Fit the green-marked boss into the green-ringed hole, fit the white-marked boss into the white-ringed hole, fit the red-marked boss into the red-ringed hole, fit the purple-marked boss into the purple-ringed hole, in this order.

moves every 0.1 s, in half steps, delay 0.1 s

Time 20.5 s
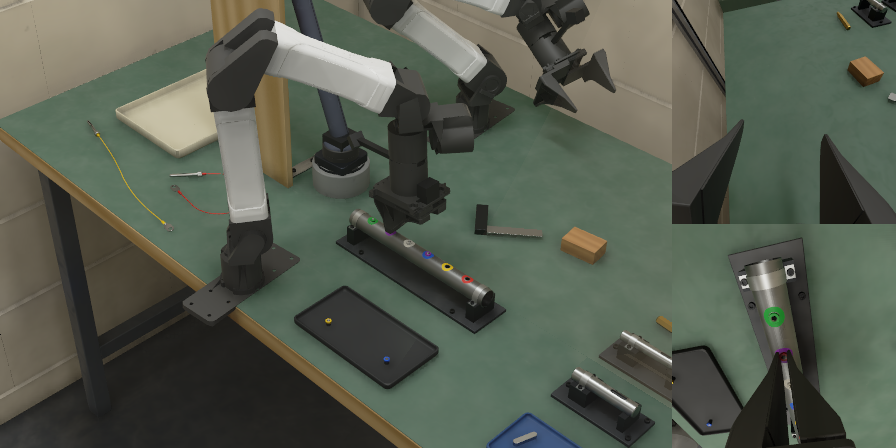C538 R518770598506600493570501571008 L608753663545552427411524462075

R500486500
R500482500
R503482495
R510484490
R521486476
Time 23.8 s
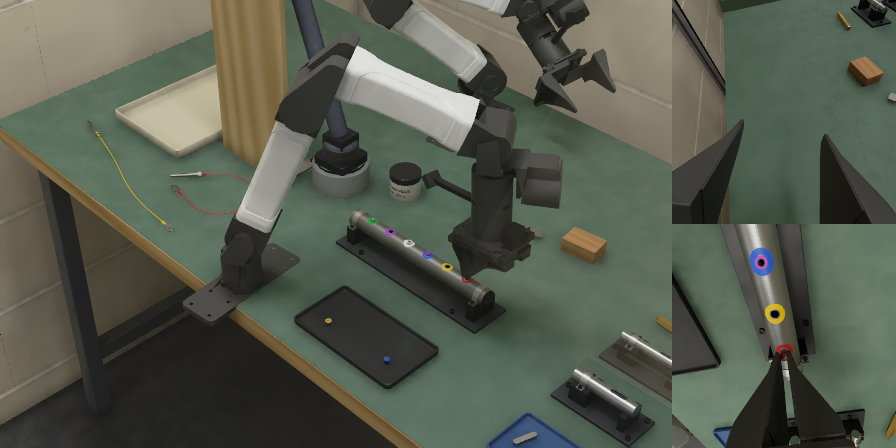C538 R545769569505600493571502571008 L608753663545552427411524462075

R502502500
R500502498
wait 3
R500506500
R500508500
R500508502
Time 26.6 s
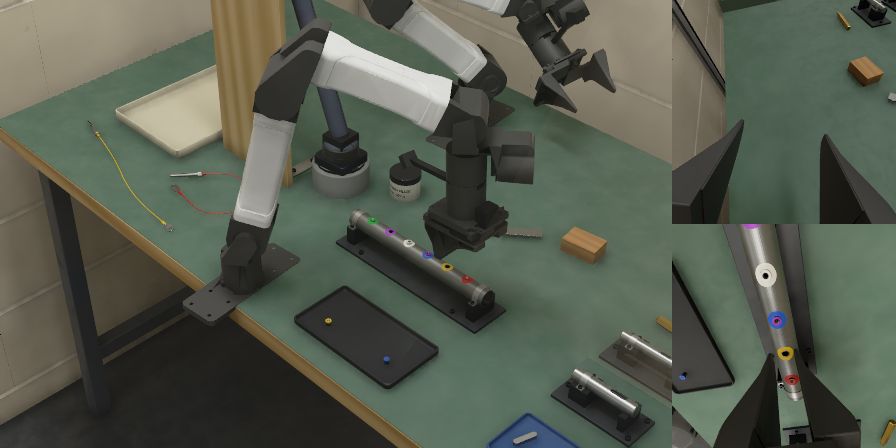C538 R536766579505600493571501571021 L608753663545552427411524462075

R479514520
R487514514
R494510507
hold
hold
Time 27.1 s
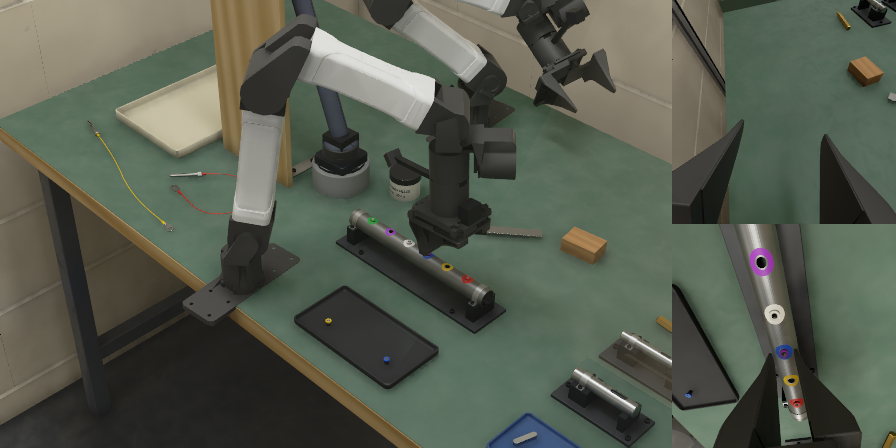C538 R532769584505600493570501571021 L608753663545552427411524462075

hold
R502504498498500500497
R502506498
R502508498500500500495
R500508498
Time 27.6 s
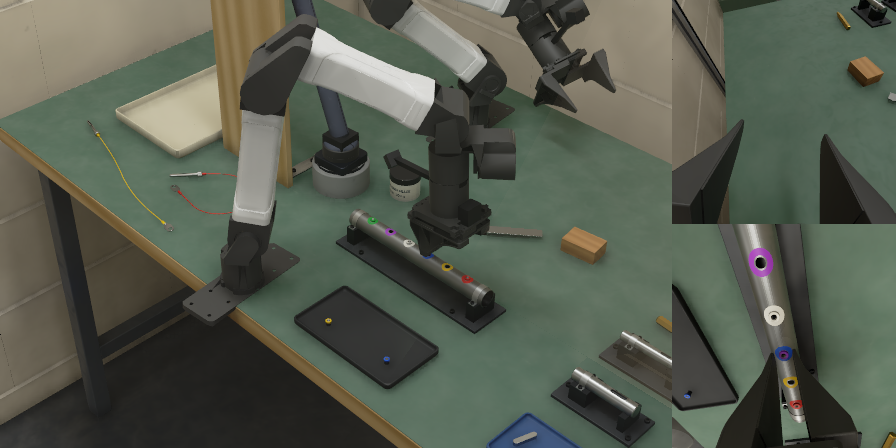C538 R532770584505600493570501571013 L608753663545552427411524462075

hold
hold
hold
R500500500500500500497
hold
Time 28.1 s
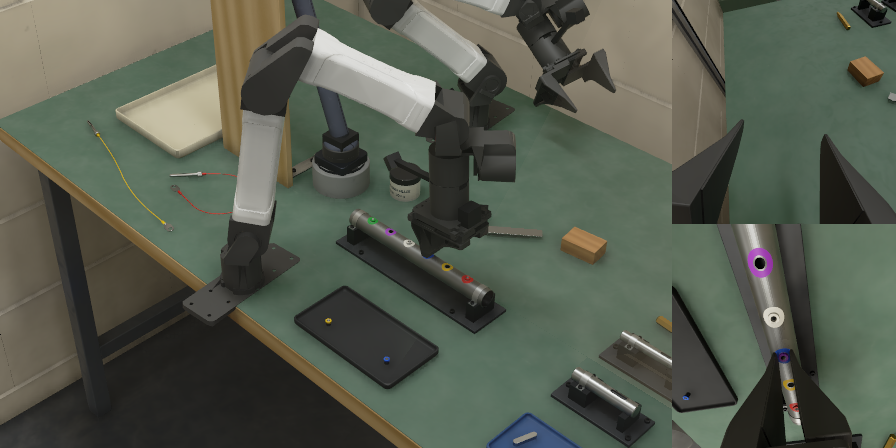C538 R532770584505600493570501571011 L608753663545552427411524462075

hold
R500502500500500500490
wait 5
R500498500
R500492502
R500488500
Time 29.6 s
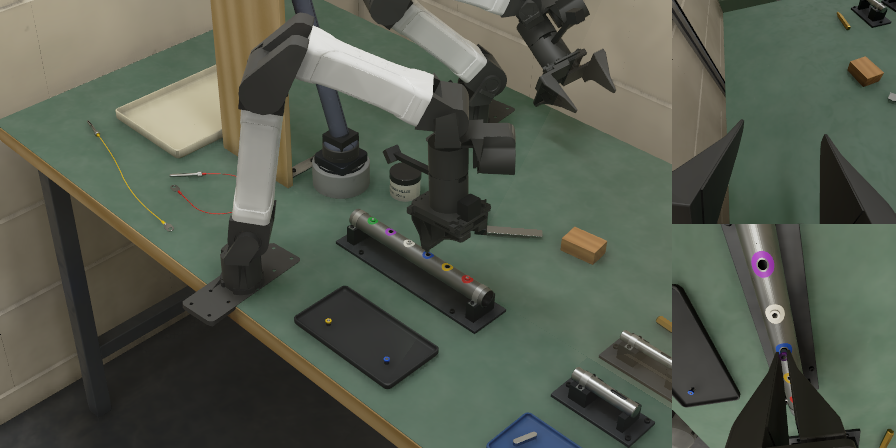C538 R531767585505600493570501571007 L608753663545552427411524462075

R466490534
R463492539
R463496541498500500500
R461500539
R466504536
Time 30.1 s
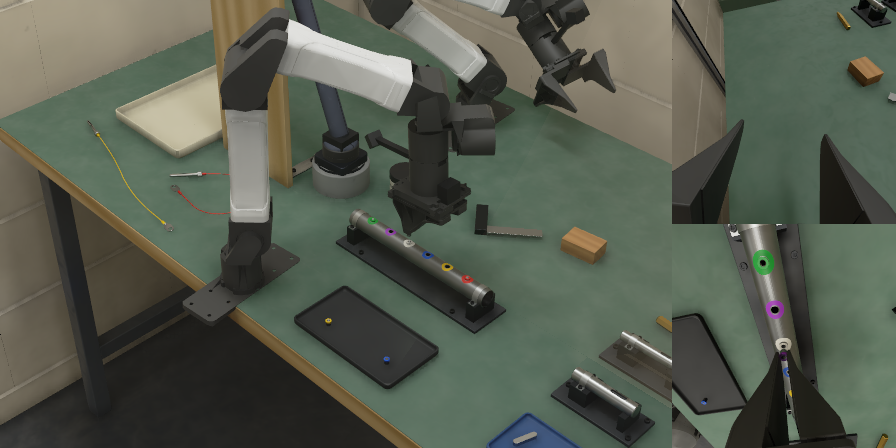C538 R523765593506600493570501571007 L608753663545552427411524462075

R473506531
R481510521500500500500
R489510512
R495508505
hold
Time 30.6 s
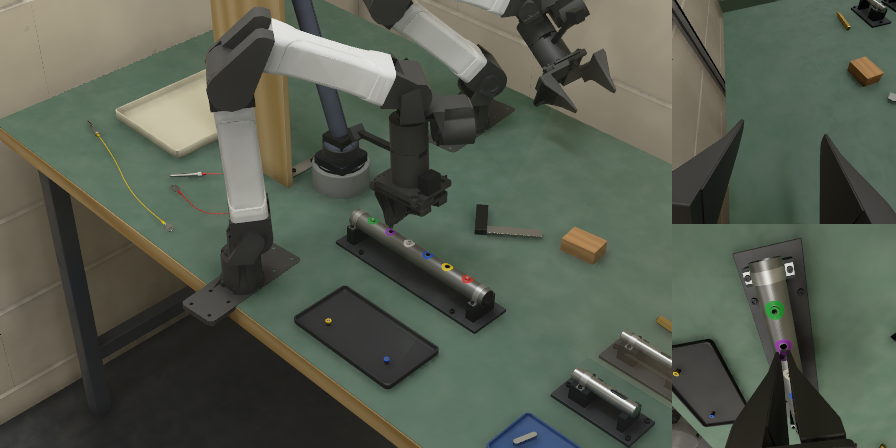C538 R518767599506600493570501571007 L608753663545551427411524462075

hold
hold
R502504498502500498500
R503508496503502496500
R503510496
R502510498
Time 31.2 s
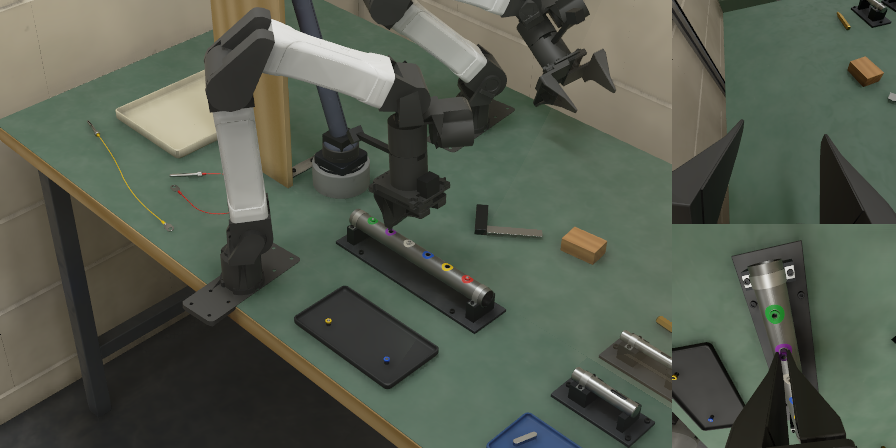C538 R518768598506600494571500571007 L608753663545552427411524462075

hold
hold
hold
R500504500
R500508500
R502508500
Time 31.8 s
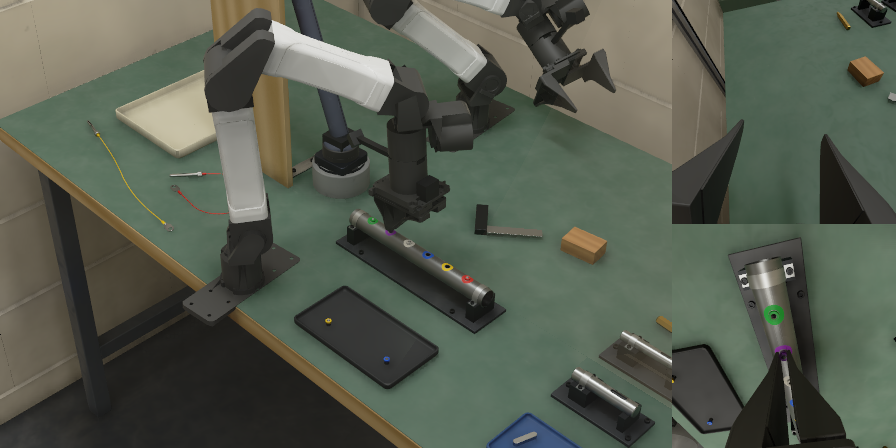C538 R518769598507600494571500571007 L608753663545552427411524462075

R502506500500500500513
R502502500
hold
R500498500
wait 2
R502492500
R502486500500500500525
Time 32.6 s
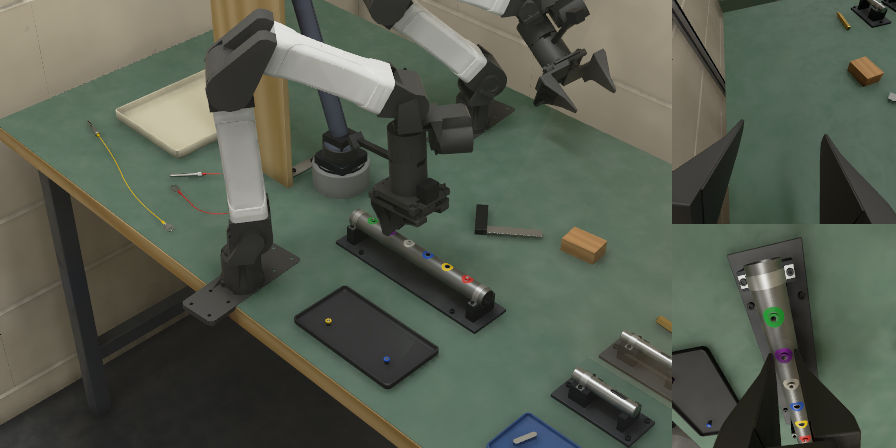C538 R518770598507600494571500571020 L608753663545552427411524462075

R500482500502500498500
R496480499503500496500
R492466498502498492500
R490452498502498490500
R488438498503500486500
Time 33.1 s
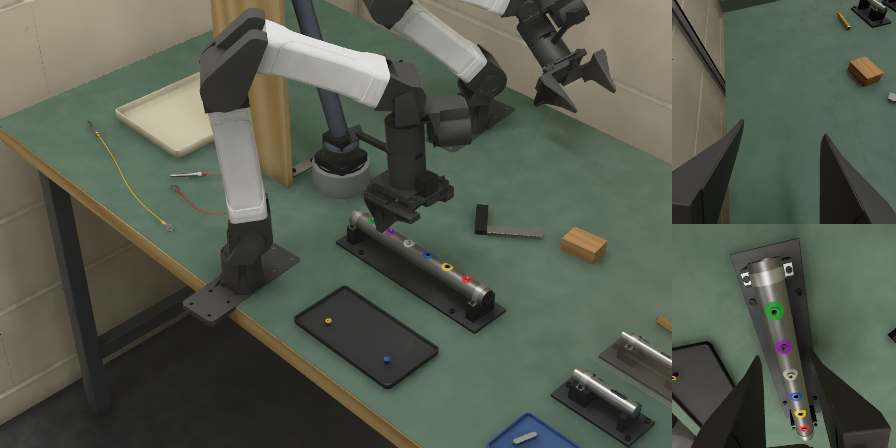C538 R518766598509599495571497571045 L608753663545552427411524462075

R486430497505500487500
R486426497505500485500
R486428497505500487500
R486436497503500486500
R486448497502498490500
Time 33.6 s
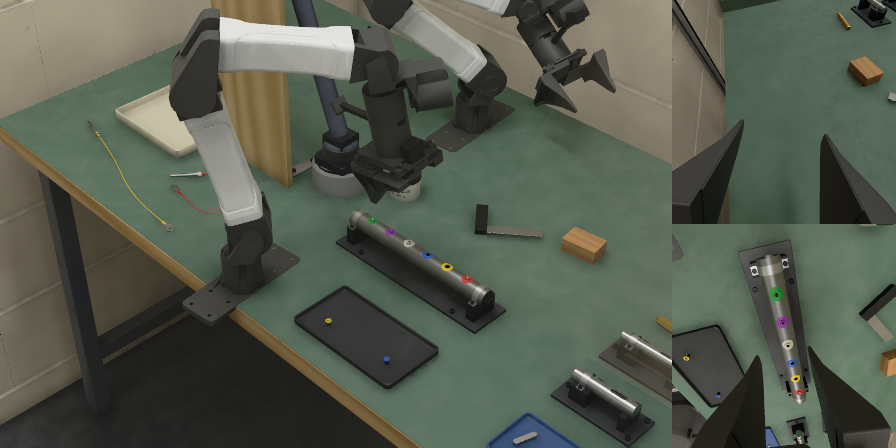C538 R515750597520598498570487570045 L608753663545552427411524462075

R490464498502498492500
R494478499
hold
hold
hold
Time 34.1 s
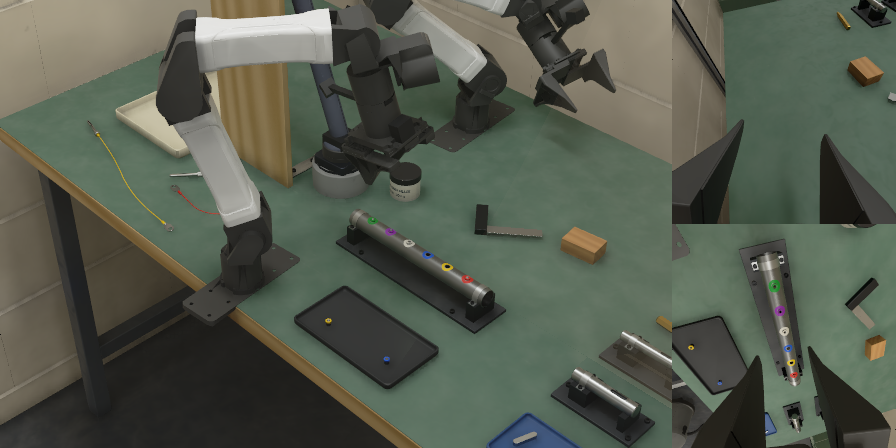C538 R514742597526597499569483571045 L608753663545552427411524462075

hold
hold
hold
hold
hold
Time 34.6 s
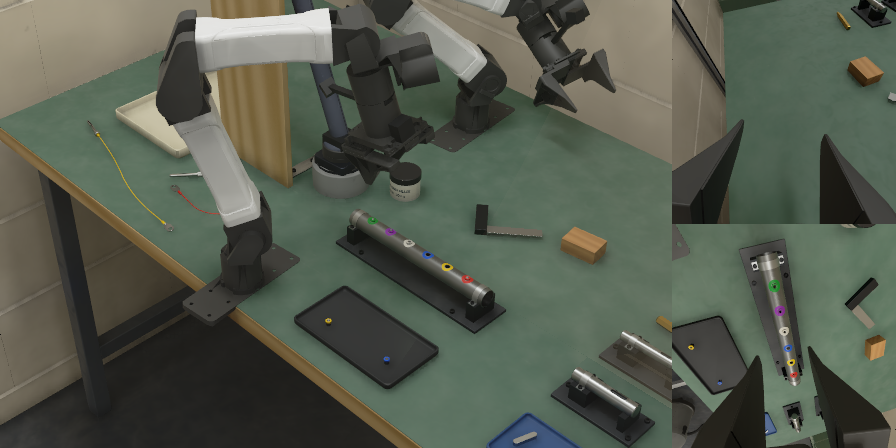C538 R514742597526597499569483571045 L608753663545552427411524462075

hold
hold
hold
hold
hold
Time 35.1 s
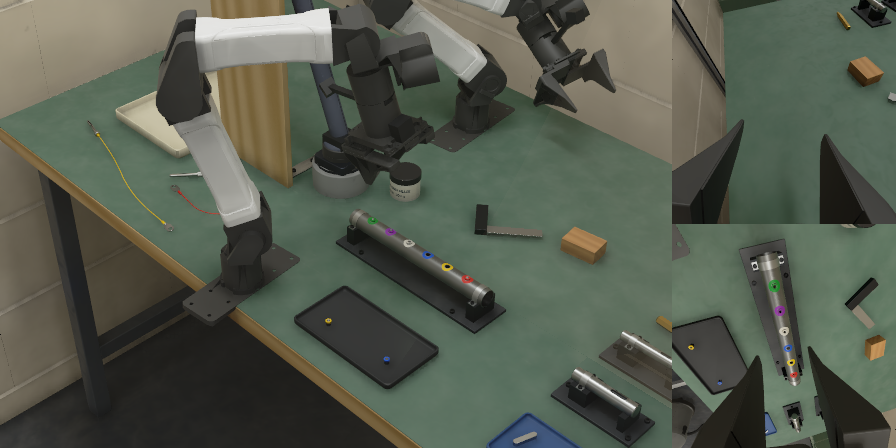C538 R514742597526597499569483571045 L608753663545552427411524462075

done
